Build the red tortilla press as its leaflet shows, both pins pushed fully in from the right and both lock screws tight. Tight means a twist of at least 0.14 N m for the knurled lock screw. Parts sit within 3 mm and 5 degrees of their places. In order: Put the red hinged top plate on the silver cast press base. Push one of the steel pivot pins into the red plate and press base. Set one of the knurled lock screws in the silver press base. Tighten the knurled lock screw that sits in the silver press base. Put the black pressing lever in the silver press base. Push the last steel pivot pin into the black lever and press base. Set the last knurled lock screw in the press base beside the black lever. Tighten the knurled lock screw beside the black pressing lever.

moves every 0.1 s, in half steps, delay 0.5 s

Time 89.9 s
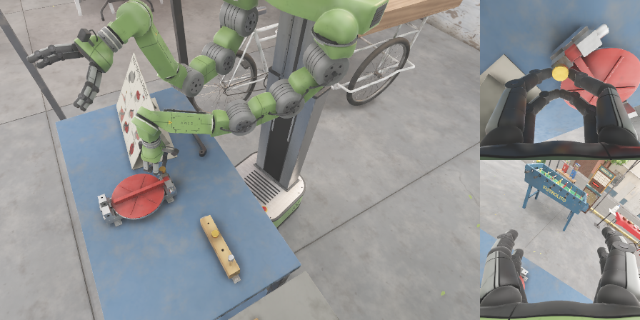C552 R397612396432536436427454551126t518426647i518574647m482574647r482426647e463657465 L435717409492600502481500402018t518517646i518483646m482495642r482505642e512669431

L516498500500574500500t500491497i500514495m500509496r500491496
L508498499500528500500t500501500i500500501m500500501r500500501
Lt500501500i500499500m500499500r500501500
L504498500500500500500t500501499i500499499m500499499r500501499
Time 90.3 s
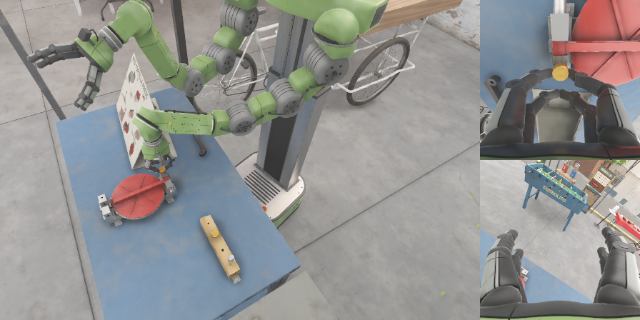C552 R397612396432536436427454551126t518426647i518574647m482574647r482426647e463657465 L438717412497600507407500463018t519517646i518483646m482495642r482505642e512670431

Lt500502500i500499499m500498499r500501499
Lt500505499i500496499m500494500r500506500
Lt500507501i500494500m500487503r500513503
Lt500505500i500495500m500486503r500514503
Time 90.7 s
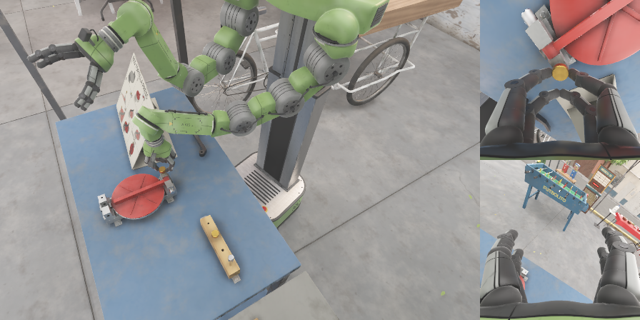C552 R397612396432536436427454551126t518426647i518574647m482574647r482426647e463657465 L440717413500600507400499507021t519519646i518481647m482494643r482506643e512670431

Lt500501501i500498500m500489503r500511503
L500498500500478500500r500507502
L492498499500432500500m500497501
L488498497500396500500m500498501
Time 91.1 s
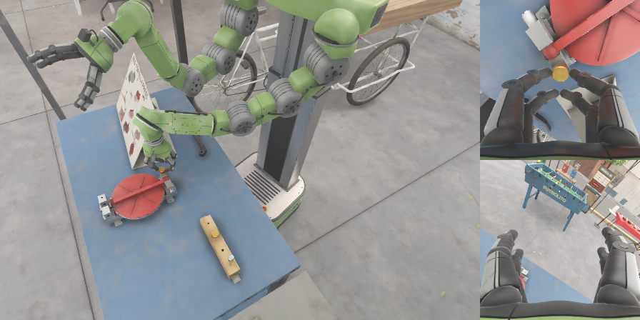C552 R397612396432536436427454551126t518426647i518574647m482574647r482426647e463657465 L440717412500600507400500507028t519523646i518478646m482489642r482510643e512670431

L487498493500384500500
L489498489500382500500
L492498487500382500500
L498498484500384500500
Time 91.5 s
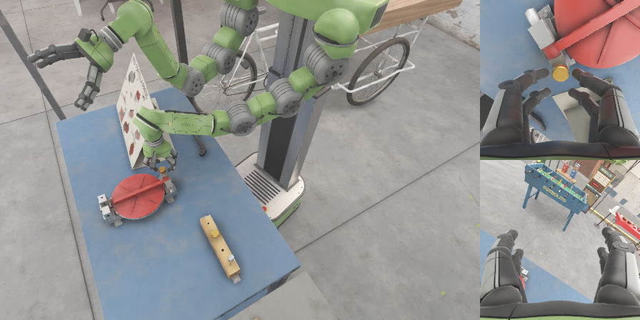C552 R397612396432536436427454551126t518426647i518574647m482574647r482426647e463657465 L439717412499600507400500493034t519525647i518475646m482477646r482523646e512670431

L502498484500384500500
L504498483500384500500
L506498485500384500500
L511498487500382500500
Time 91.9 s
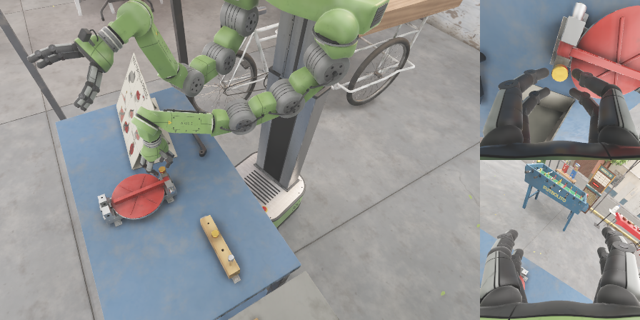C552 R397612396432536436427454551126t518426647i518574647m482574647r482426647e463657465 L436717411495600505433500426034t519525647i518475646m482475647r482524647e512668431

L515498488500382500500
L517498490500384500500
L519498494500384500500
L520498498500384500500t500495500i500504500m500505500r500495500
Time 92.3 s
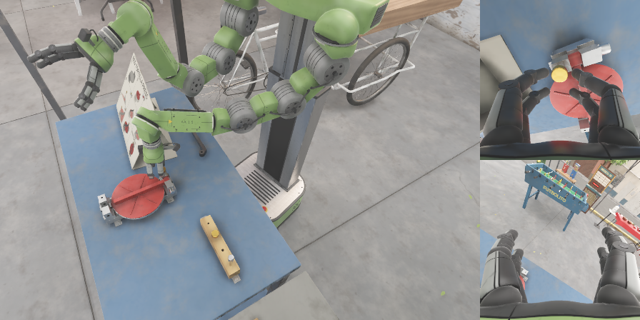C552 R397612396432536436427454551126t518426647i518574647m482574647r482426647e463657465 L435717407493600499515500401034t519525647i518475646m482475647r482524647e512666431

L518498502500384500500t500489500i500510500m500511500r500489500
L517498504500404498500t500489500i500511500m500511500
L510498503500452500500t500495498i500508498m500508497r500492497
Lt500487493i500523490m500519490r500481490
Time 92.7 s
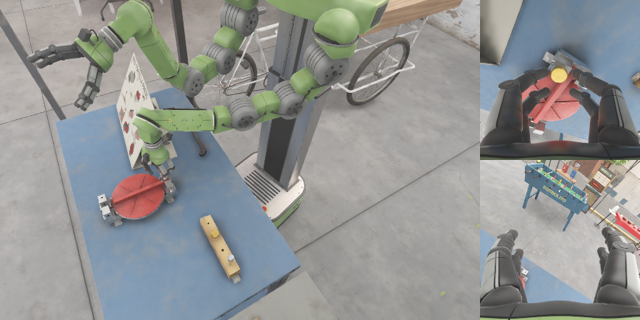C552 R397612396432536436427454551126t518426647i518574647m482574647r482426647e463657465 L438717404497600494591500459034t519525647i518475646m482475647r482524647e513664431

Lt500478487i500536480m500529482r500471482
Lt500476487i500538478m500527483r500473483e489538495
Lt500473486i500540477m500525485r500475485
Lt500474487
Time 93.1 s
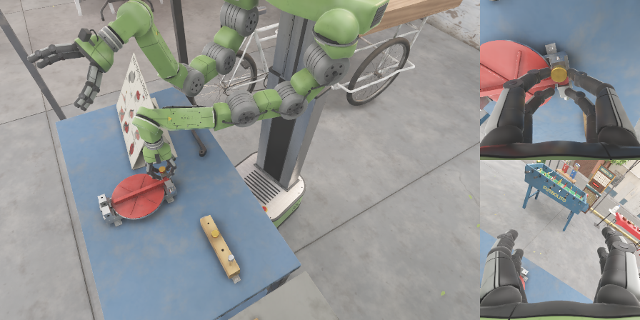C552 R397612396432536436427454551126t518426647i518574647m482574647r482426647e463657465 L441717404503600494595500533021t518517647i518479647m482485647r482515647e513659432

L502496500500520500500
L496496498500560500500r500475485
L490496499500590500500
L488496501500602500500
L488498503500604500500
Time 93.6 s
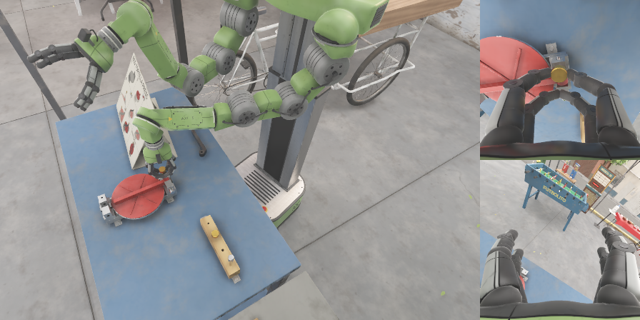C552 R397612396432536436427454551126t518426647i518574647m482574647r482426647e463657465 L441717404502600494594500534018t518515645i518481646m482495641r482505641e514659432

L491498507500602500500
L491496509500602500500
L493498513500604500500
L496498515500604500500
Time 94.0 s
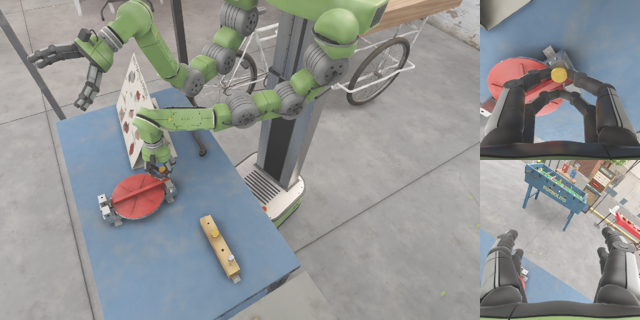C552 R397612396432536436427454551126t518426647i518574647m482574647r482426647e463657465 L439717403499600493599500486018t519515645i518481646m482495641r482505641e513661432

L498498514500602500500
L500498516502602500500
L504498518502604500500
Re498500502 L506498517500602502500e496514498
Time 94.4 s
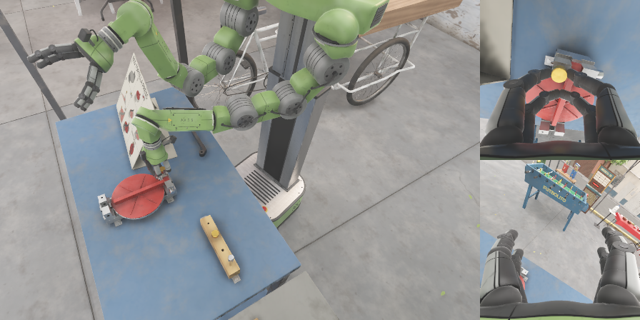C552 R397612396432536436427454551126t518426647i518574647m482574647r482426647e463657465 L436717405495600496560500420018t519516645i518481646m482495641r482505641e513663432

L510498517500602502500
L512498513500584500500t500484493i500524489m500515492r500485492
L507498507500542500500t500498499i500502499m500502499r500498499
L504498504500512500500t500501500i500499500m500499500r500501500
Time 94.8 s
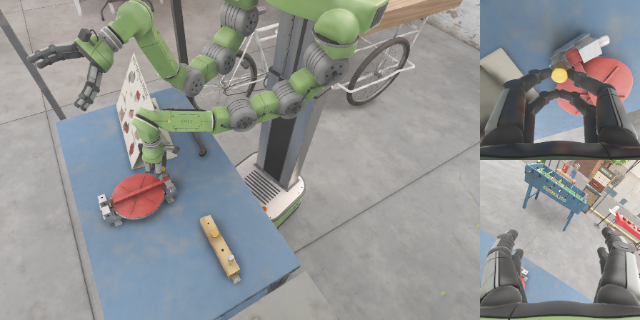C552 R397612396432536436427454551126t518426647i518574647m482574647r482426647e463657465 L435717408494600501487500401018t519516646i518482646m482495641r482505641e512665431

R504498502 Lt500501500i500499500m500499500r500501500
L504498502t500501500i500498500m500499500r500501500
Lt500501500i500498500m500498500r500502500
Lt500506500i500494500m500489502r500511502
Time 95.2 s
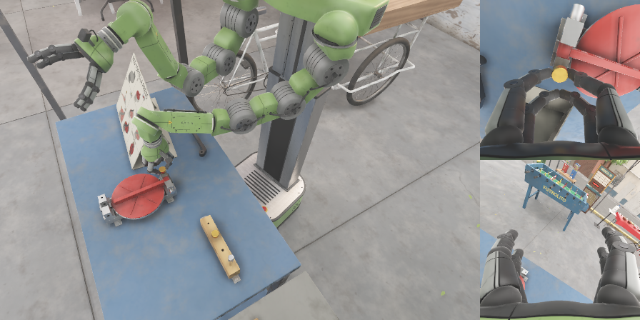C552 R397612395432536436427454551126t518426647i518574647m482574647r482426647e463657465 L436717410495600504431500428018t519516646i518482646m482495642r482505642e512667431

Lt500507500i500496500m500487503r500514503
Lm500487503r500513503
L502498500500492500500t500501500m500492502r500509502
L499498494500450500500m500495501
L497498488500408500500m500497501r500503501
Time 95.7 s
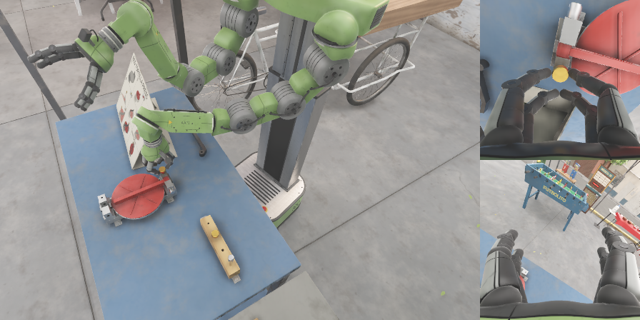C552 R397612396432536436427454551126t518426647i518574647m482574647r482426647e463657465 L437717411495600505427500432026t519520646i518478646m482491642r482508642e512667432

L496498486500388500500
L500496486500392500500t500498500i500502500m500501500r500499500
L503496490500432500500t500492500i500508500m500508500r500493500
Lt500489500i500511500m500511500r500489500
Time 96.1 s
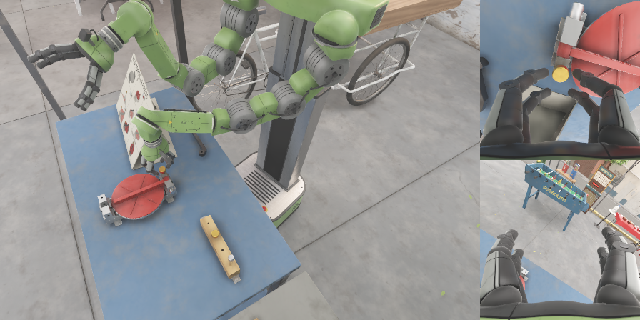C552 R397612396432536436427454551126t518426647i518574647m482574647r482426647e463657465 L436717411495600504432500426035t519526646i518475646m482477646r482523646e512667432

L502498500500496500500t500498499i500504499m500504499r500496499
Lt500491496i500516494m500514494r500485494
Lt500481491i500530485m500526486r500473486
Lt500474487i500538478m500533480r500467480
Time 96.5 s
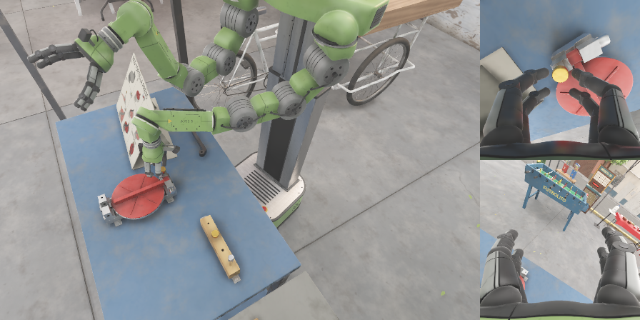C552 R397612396432536436427454551126t518426647i518574647m482574647r482426647e463657465 L435717407494600500502500400032t519524646i518476646m482476646r482524646e512665431

Lm500523486r500477486
Lt500473486i500539477m500525485r500476485
L502498502500508502500r500476486
L503498506498540502500m500524486
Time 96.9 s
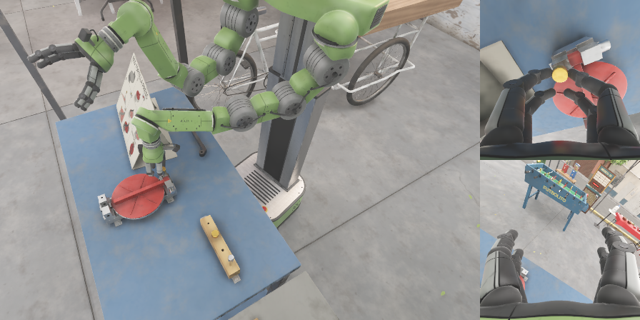C552 R397612396432536436427454551126t518426647i518574647m482574647r482426647e463657465 L435717407494600500507500400020t519518645i518482646m482489643r482510643e512664431

L503498512498574500500t499474487
L504498514500588500500
L506498513500588500500
L507498511500582502500
L507498511500578502500
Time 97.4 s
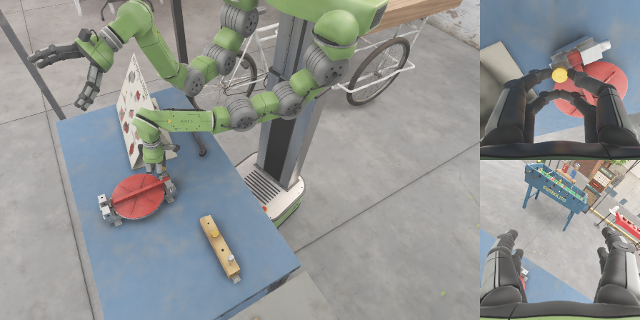C552 R397612396432536436427454551126t518426647i518574647m482574647r482426647e463657465 L435717407493600500505500400018t519516645i518482646m482495641r482505641e513665431

L509498509500572500500
L509498509500566500500
L509498507500560500500
L509498507500554500500
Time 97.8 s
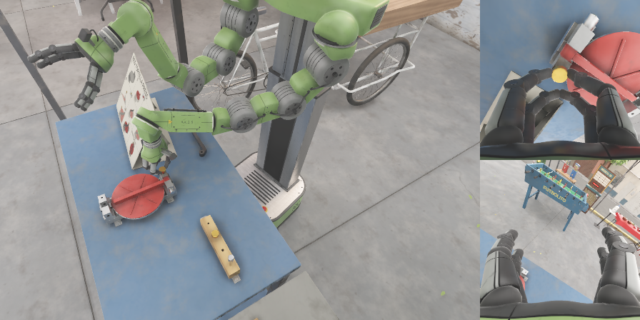C552 R398612396432536436427454551126t518426647i518574647m482574647r482426647e463657465 L436717410494600503447500415018t519516645i518482646m482495641r482505641e512666431

L509498507500548500500
L509498505500544500500
L508498503500536500500
L506498503500528500500
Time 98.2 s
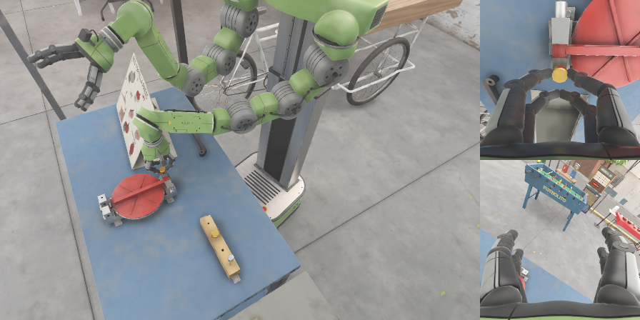C552 R398612395432536436427454551126t518426647i518574647m482574647r482426647e463657465 L437717411497600506411500455018t519516645i518482646m482495641r482505641e512667431

L505498505500518500500
hold
hold
Lt499480491i500531485m500519489r500481489
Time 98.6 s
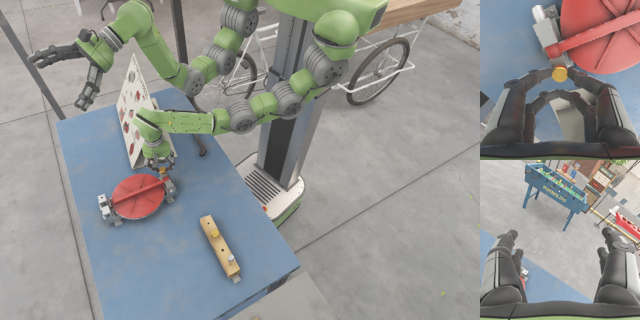C552 R398612395432536436427454551126t518426647i518574647m482574647r482426647e463657465 L439717412499600507400500490018t519516645i518482646m482495641r482505641e512667431

Lt500493497i500511496m500507497r500493497
Lt500501500i500499500m500499500r500501500
hold
Lt499501500i500499500m500499500r500501500
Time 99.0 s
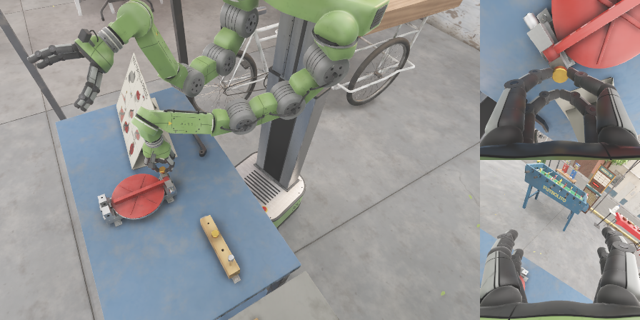C552 R398612395432536436427454551126t518426647i518574647m482574647r482426647e463657465 L440717411500600507400500504017t520516645i518483646m482495641r482505641e512668431

Lt500502500i500499500m500498500r500502500
Lt500506500i500496500m500492501r500508501
Lt499508501i500493500m500486503r500514503
Lt499505501m500486504r500514504
Li500498500m500489503r500511503
hold
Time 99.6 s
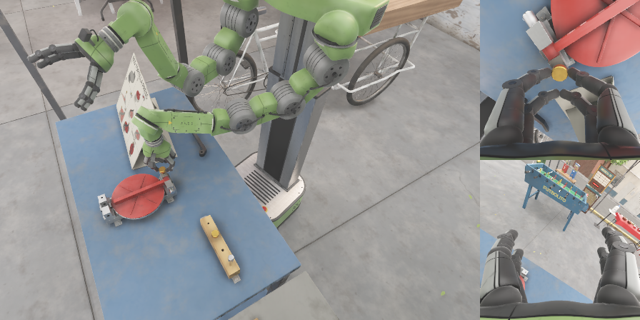C552 R398612396432536436427454551126t518426647i518574647m482574647r482426647e463657465 L439717412500600507400500505023t520518645i518480646m482493642r482507642e512668432

Lr500504501
Lm500498500
L504488500
L504476500
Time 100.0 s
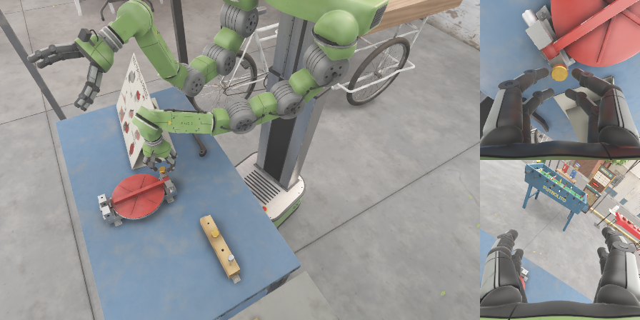C552 R397612396432536436427454551126t518426647i518574647m482574647r482426647e463657465 L439717412500600507400500504036t519526646i518474646m482481645r482519645e512668432

L504462502502494500500
L504454504502486502500
L509458505506470501500
L511466507510454501500r500499500
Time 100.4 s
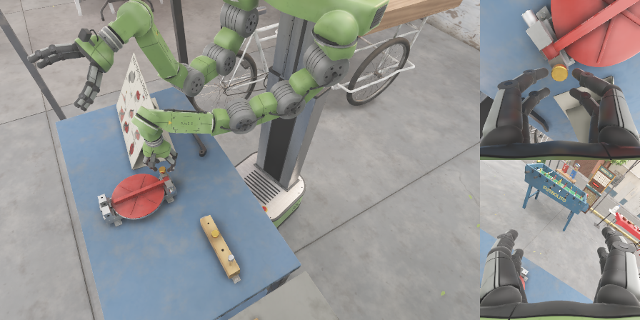C552 R397612396432536436427454551126t518426647i518574647m482574647r482426647e463657465 L439717412500600507400500504036t519526647i518474646m482475646r482525647e512668432

L513474509512446499500t500496499i500505499m500505499r500494498
L518482512514444498500t500499500i500501500m500501500r500499500
L520488516516444496500r500501500
L520492516516446496500m500498501
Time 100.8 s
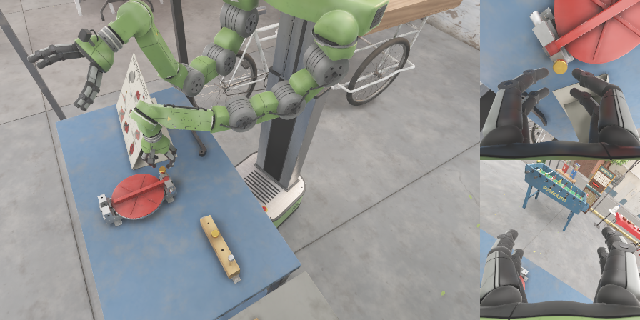C552 R397612396432536436427454551126t518426647i518574647m482574647r482426647e463657465 L439710412499600507400499499036t519526647i518474646m482474646r482526647e512664431

L520496516515446494500
L520498518515446494500
L520500520515446492500
L522502520517448492500
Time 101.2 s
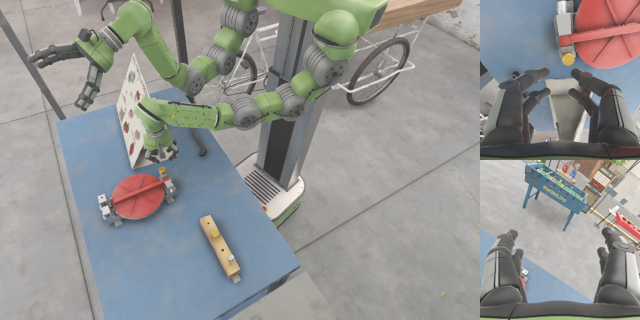C552 R397612396432536436427454551126t518426647i518574647m482574647r482426647e463657465 L441704414495599514406500466032t519524646i518476646m482476646r482523646e516662431

L522502520519448492500
L522504520519448490500
L522506520519448488500
L523506522521448488500
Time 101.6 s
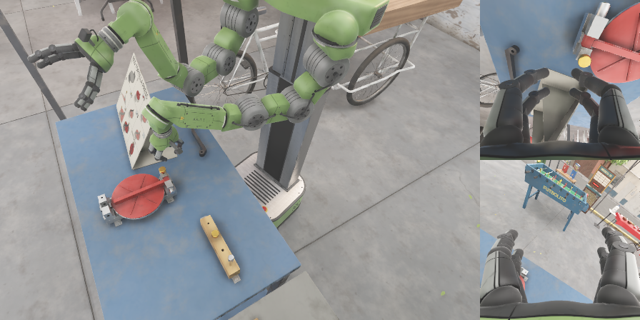C552 R397612396432536436427454551126t518426647i518574647m482574647r482426647e463657465 L445703418490597523432510428033t519525646i518475646m482475647r482525646e522662431

L523508522520448486500
L523510522520450486500
L523510522522452485500
L523510524522452483500
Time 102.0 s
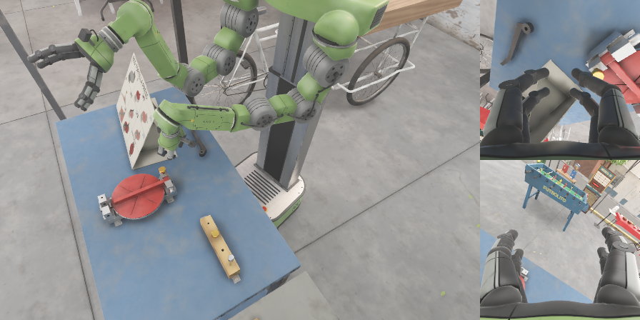C552 R398612396432536436427454551126t518426647i518574647m482574647r482426647e463657465 L449703422486594529462522410033t519525646i518475646m482475647r482525646e529663432

L523510524522452483500
L523510524524452483500
L523512525524452481500
L523514525524452479500
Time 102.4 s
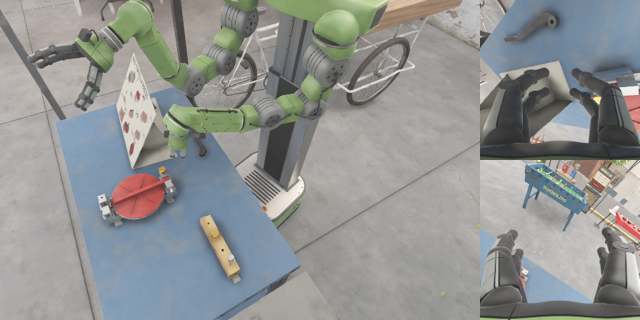C552 R398612396432536436427454551126t518426647i518574647m482574647r482426647e463657465 L454705427482591537502538407033t519525646i518475646m482475647r482525646e536664434

L523514525526454479500
L521514526526456479500
L521514526527456477500
L521516528527456477500
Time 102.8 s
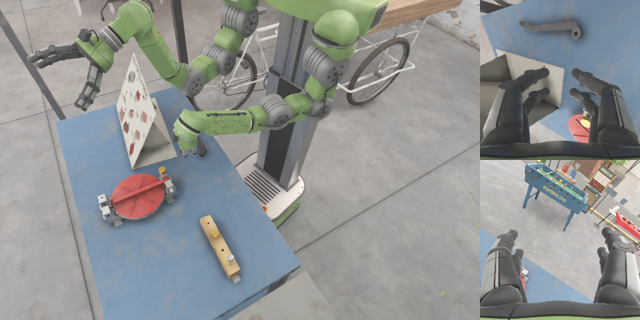C552 R398612396432536436427454551126t518426647i518574647m482574647r482426647e463657465 L459708432477586545544551426033t519525646i518475646m482475647r482525646e543666436

L521518528527458477500
L519516528527458475500
L520518530527460475500
L518520532529460474500
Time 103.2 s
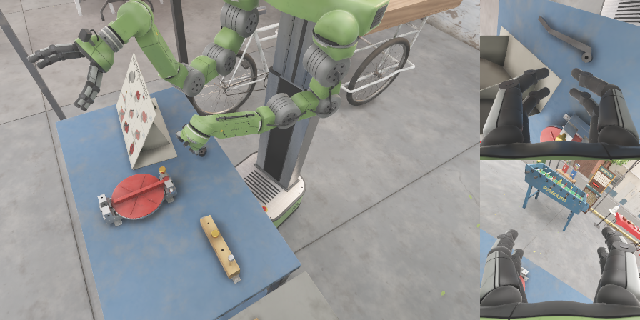C552 R398612396432536436427454551126t518426647i518574647m482574647r482426647e463657465 L463711438472581551574552458033t519525646i518475646m482475647r482525646e550667439

L516520532531460472500
L514522533531462472500
L512526537529462470500
L509528539527466473500
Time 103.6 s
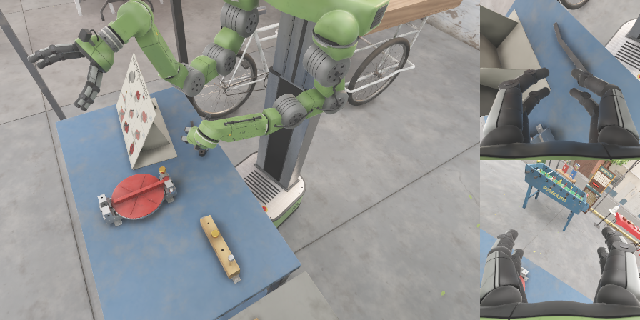C552 R398612396432536436427454551126t518426647i518574647m482574647r482426647e463657465 L467714444469575558591541496033t519525646i518475646m482475647r482525646e556670442

L502528536518478484500
L498526530507492495500
L498514518502498500500
L499504506
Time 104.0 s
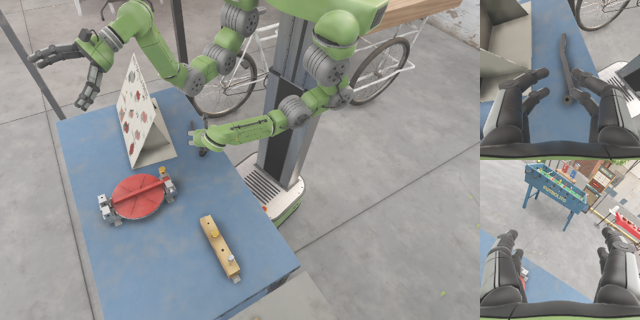C552 R398612396432536436427454551126t518426647i518574647m482574647r482426647e463657465 L470719451465568564593518531033t519525646i518475646m482475647r482525646e562673445

hold
hold
hold
hold
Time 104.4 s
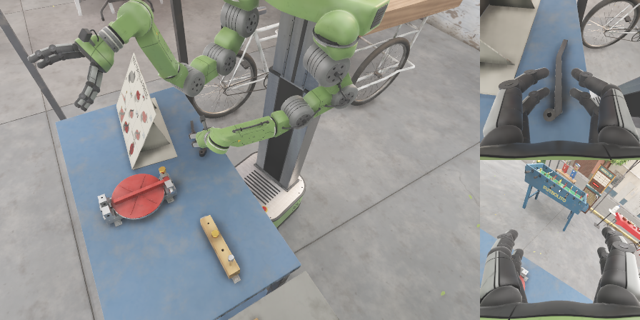C552 R398612396432536436427454551126t518426647i518574647m482574647r482426647e463657465 L470725459463564567588500548033t519525646i518475646m482475647r482525646e564675447

hold
L500500502
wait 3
L495508511
L488516520
L485522524
L485522526
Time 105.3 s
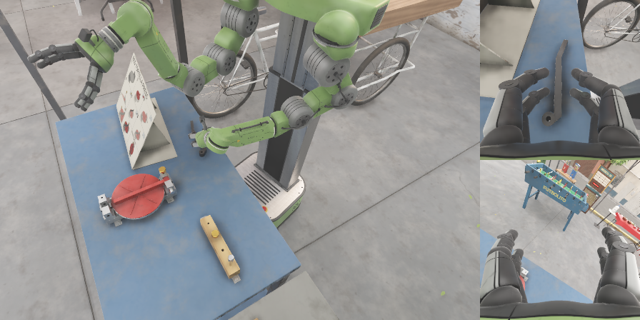C552 R398612396432536436427454551126t518426647i518574647m482574647r482426647e463657465 L470726460463564567587500548033t519525646i518475646m482475647r482525646e564675447

L489522525
L490518521
L494514515
L497506508
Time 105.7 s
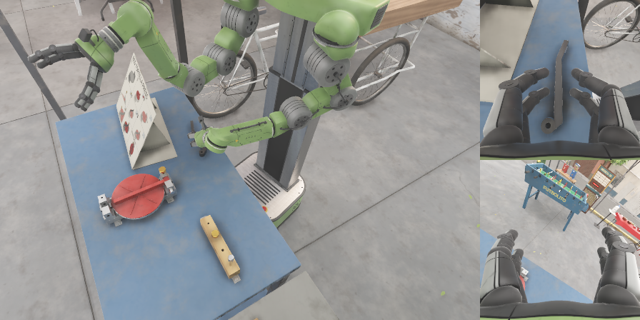C552 R398612396432536436427454551126t518426647i518574647m482574647r482426647e463657465 L468728462463564567588500548033t519525646i518475646m482475647r482525646e563676447

L500502504
L500500502
hold
Lt499498500i500502500m500503500r500498500
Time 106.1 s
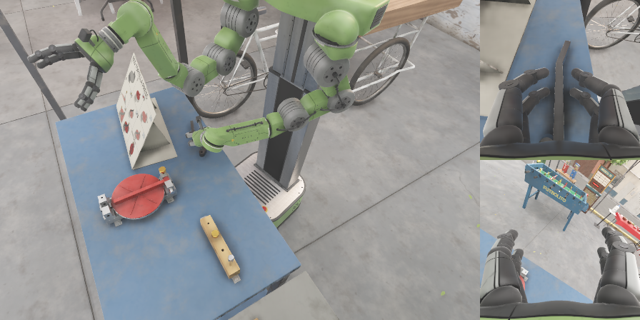C552 R398612396432536436427454551126t518426647i518574647m482574647r482426647e463657465 L465733467463564567588500548033t519525646i518475646m482475647r482525646e561678447

Lt499495500i500504500m500505500r500496500
Lm500505500r500496500
Lt500495500i500504500m500505500r500496500
Lt500495500i500504500m500505500r500496500
Lt500495500i500504500m500505500r500496500
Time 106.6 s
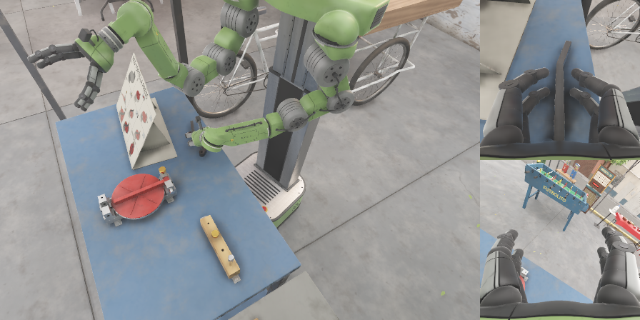C552 R398612396432536436427454551126t518426647i518574647m482574647r482426647e463657465 L465734468463564567587500548033t519524646i518475646m482475647r482525646e561679448

Lt500495500i500504500m500505500r500496500
Lt500495500i500504500m500505500r500496500
Lt500496500i500504500m500505500r500496500
Li500504500m500501500r500496500
